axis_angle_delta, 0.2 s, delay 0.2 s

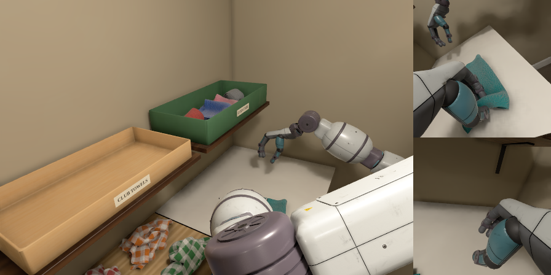R 674 -262 904, 17 34 -92, 96 -26 8, 44, tips 21 26 153, 30 90 155, 5 91 155. L 514 101 802, 1 -7 -100, -22 97 -7, 17, tips 23 -42 151, 30 -78 153, 6 -80 153. Base. Camera 200 773 1518, 57 -71 -41, -79 -61 -5

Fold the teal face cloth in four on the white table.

right position: 0.0 0.0 0.0; gripper: 4.4; thumb: 0.0 0.0 0.0; index: 0.0 -0.1 0.0; middle: 0.0 0.0 0.0
left position: 0.1 -0.4 -0.3; gripper: 0.0; thumb: 0.0 -0.5 -0.1; index: 0.0 0.5 0.0; middle: 0.0 0.2 0.0
base: 0.0 0.0 0.0
